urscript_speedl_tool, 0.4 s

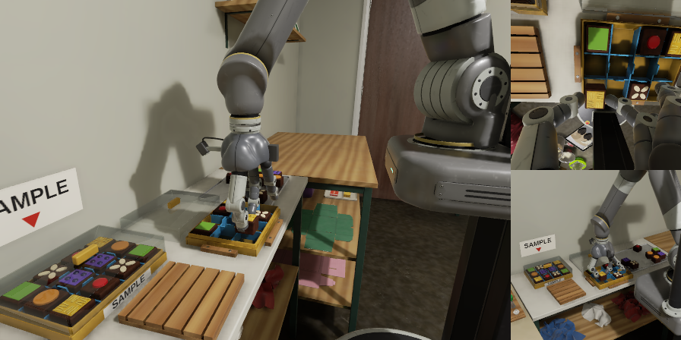R -18 258 554, 1 100 3, 31 -3 95, 34, tips 0 -31 176, 30 106 170, 0 26 177, -30 110 169. Camera 336, 0 28 96, 100 0 0

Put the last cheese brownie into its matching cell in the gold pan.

speedl(in_tool([0.004, 0.000, 0.053, 0.00, 0.00, 0.00]), a=5)
rq_move(223)
set_thumb([0.000, 0.000, 0.000])
set_index([0.000, 0.000, 0.000])
set_middle([0.000, 0.000, 0.000])
set_ring([0.000, 0.000, 0.000])
